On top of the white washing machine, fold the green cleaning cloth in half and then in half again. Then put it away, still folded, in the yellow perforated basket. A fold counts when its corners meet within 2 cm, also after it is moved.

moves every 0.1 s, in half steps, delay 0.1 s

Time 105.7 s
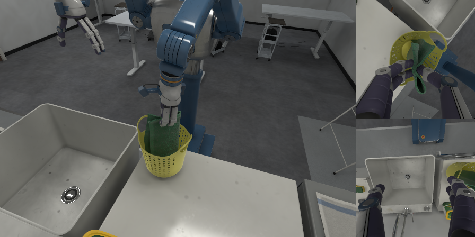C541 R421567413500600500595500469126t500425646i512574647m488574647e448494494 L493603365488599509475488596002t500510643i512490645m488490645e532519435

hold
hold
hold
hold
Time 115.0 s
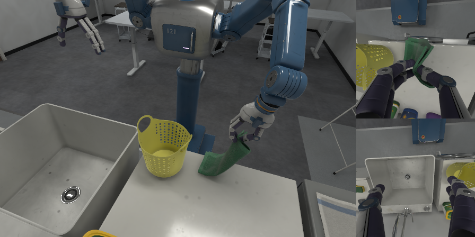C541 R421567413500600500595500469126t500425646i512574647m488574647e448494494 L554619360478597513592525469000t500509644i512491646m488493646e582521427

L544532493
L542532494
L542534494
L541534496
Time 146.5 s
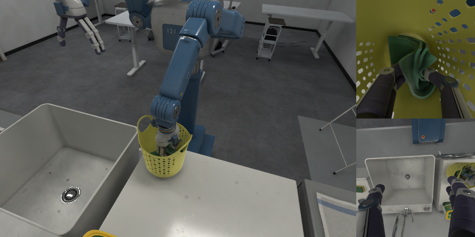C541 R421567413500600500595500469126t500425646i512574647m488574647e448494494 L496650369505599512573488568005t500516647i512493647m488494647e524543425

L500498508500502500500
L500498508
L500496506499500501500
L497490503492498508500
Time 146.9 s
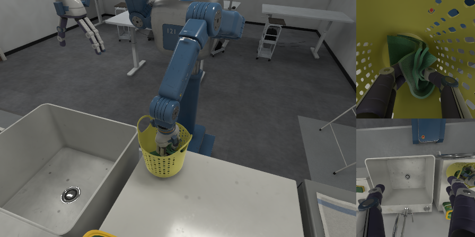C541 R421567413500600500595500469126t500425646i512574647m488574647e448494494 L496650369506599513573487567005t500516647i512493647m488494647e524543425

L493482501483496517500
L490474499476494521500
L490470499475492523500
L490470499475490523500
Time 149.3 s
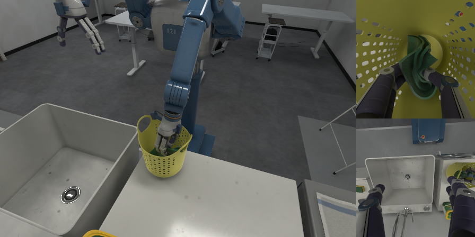C541 R421567412500600500595500469126t500425646i512574647m488574647e448494494 L493643366486599490561517578005t500516646i512493647m488493648e525529432

L510514516523518480500
L507512516520514480500
L507512516518512482500
L507510516516510484500
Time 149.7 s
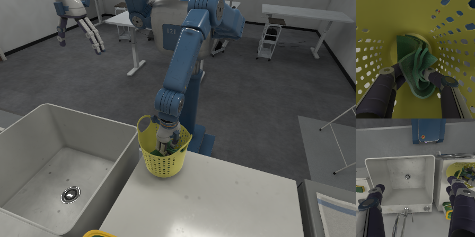C541 R421567413500600500595500469126t500425646i512574647m488574647e448494494 L496646368498600506570497571005t500516647i512493647m488494648e525537427

L508508514513508487500
L506504511507506493500
hold
L503500511
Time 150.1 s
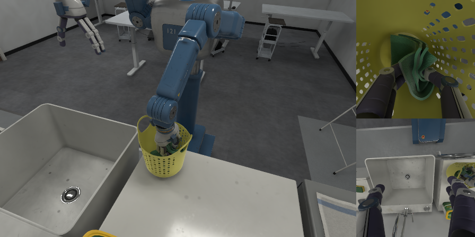C541 R421567412500600500595500469126t500425646i512574647m488574647e448494494 L497648369510598516573482566005t500516647i512494647m488494647e524544425

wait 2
L501498510
Lt500487494i500509496m500510495
Lt500497497i500497499m500498498
L501500510t500514499i500478501m500478500
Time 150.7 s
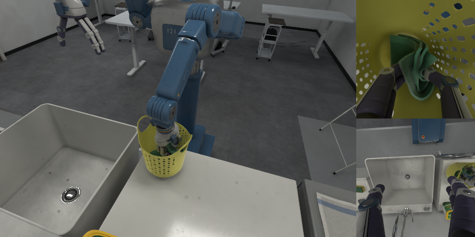C541 R421567412500600500595500469126t500425646i512574647m488574647e448494494 L497648370510598516573482565005t500516647i512494647m488494647e524544425

Lt500525499i500468500m500469500
L501500510501500501500t500526499i500468499m500468499
Lt500515500i500482499m500481499
L503500508t500505500m500492499
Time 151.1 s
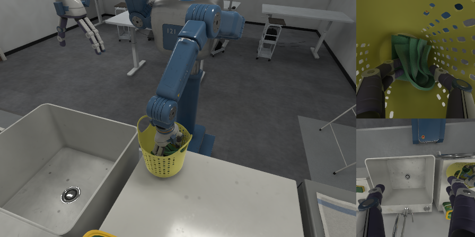C541 R421567413500600500595500469126t500425646i512574647m488574647e448494494 L497649370510598516573482565060t500540645i512462647m488463647e524544425

L501500507m500498500
L500500508
L500500508
L500500508
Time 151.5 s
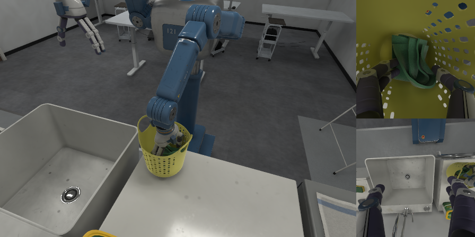C541 R421567413500600500595500469126t500425646i512574647m488574647e448494494 L497649370510598516573482565066t500543646i512459647m488459647e524545425

L500500508
L501500510501500501500
L501502510
hold
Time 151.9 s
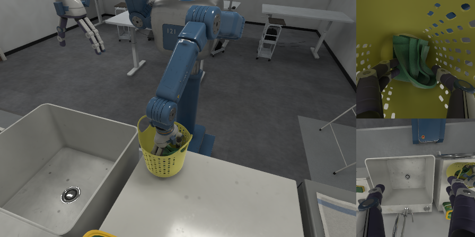C541 R421567413500600500595500469126t500425646i512574647m488574647e448494494 L497649369509598516573482566066t500543646i512459647m488459647e524545425

hold
L501500510
L501502510
hold
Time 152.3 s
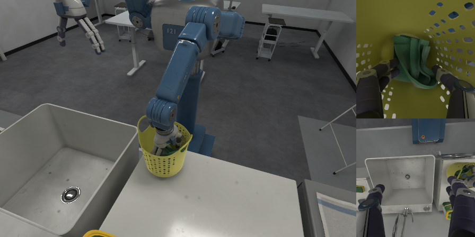C541 R421567413500600500595500469126t500425646i512574647m488574647e448494494 L496650369509598516573482566066t500543646i512459647m488459647e524546424

L501502510501500501500
hold
hold
L503500511
L503502511
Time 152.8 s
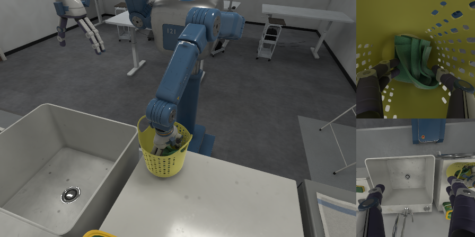C541 R421567412500600500595500469126t500425646i512574647m488574647e448494494 L496650369508598517573483566066t500543646i512459647m488459647e524547424

L504502513501502501500
L504502513
hold
hold
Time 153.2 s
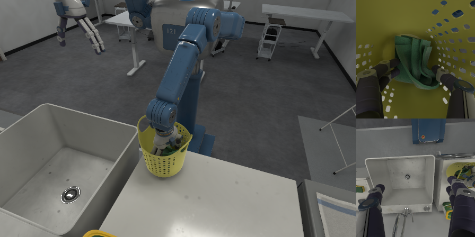C541 R421567413500600500595500469126t500425646i512574647m488574647e448494494 L496651369508598516574483565066t500543646i512459647m488459647e524547424

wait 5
L503504517501500499500
L499508521503500497500
L497510523504500496500
L497508523
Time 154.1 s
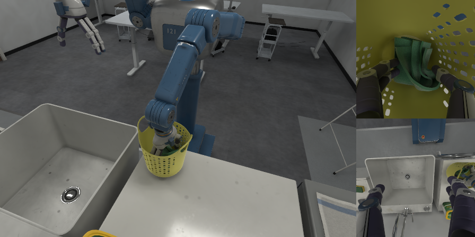C541 R421567413500600500595500469126t500425646i512574647m488574647e448494494 L495651370509598517574482565066t500543646i512459647m488459647e523548424

L499508524504500499500
L500508523504500499500
L500506520
hold
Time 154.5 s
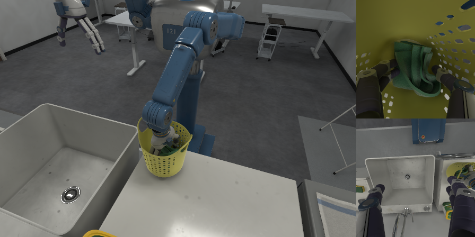C541 R421567413500600500595500469126t500425646i512574647m488574647e448494494 L494653371510598519573480565066t500543646i512459647m488459647e522549424

hold
L507502516
Lt500494500i500506500m500506500
L508500517503500497500t500488500i500512500m500512500
L508500517t500488500i500512500m500512500
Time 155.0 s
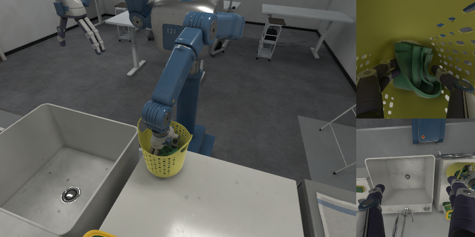C541 R421567413500600500595500469126t500425646i512574647m488574647e448494494 L493653371510598519573480565061t500540646i512462647m488461647e522550424

L510500518504502496500t500488500i500512500m500512500
L511500520t500488500i500512500m500512500
L511498520506500497500t500488500i500512500m500512500
L511496520t500494500i500505500m500505500
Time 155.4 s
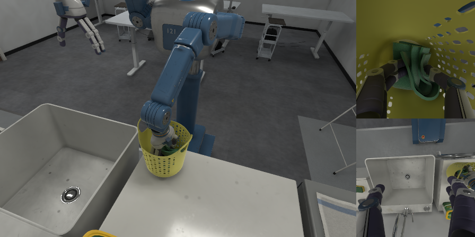C541 R421567413500600500595500469126t500425646i512574647m488574647e448494494 L494652372512597520573478565030t500524646i512476647m488476647e522550424

L513496521504500496500t500495498i500504499m500504499
L513496521t500491497i500507498m500507498
L511494523t500489496i500509497m500509497
L511494520506500497500
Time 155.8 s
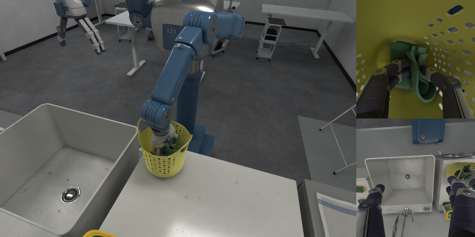C541 R421567413500600500595500469126t500425646i512574647m488574647e448494494 L495651373514597521572476565014t500515644i512484645m488484646e522549425

L510494518t500494499i500505499m500505499
L511494520506500497500t500496499m500504499
L513494521504502496500i500504499
L511494520504502496500t500495498i500505499m500505499
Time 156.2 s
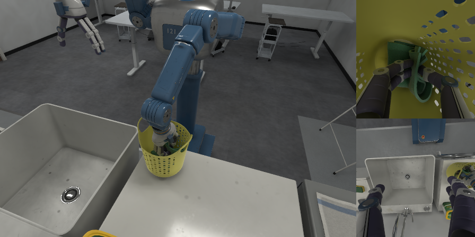C541 R421567412500600500595500469126t500425646i512574647m488574647e448494494 L496649373515596523572474564006t500511643i512488645m488488645e522548425

L511494520
L511492520504500499500
L511492520504500496500
L510492518504500496500t500496499i500503499m500503499
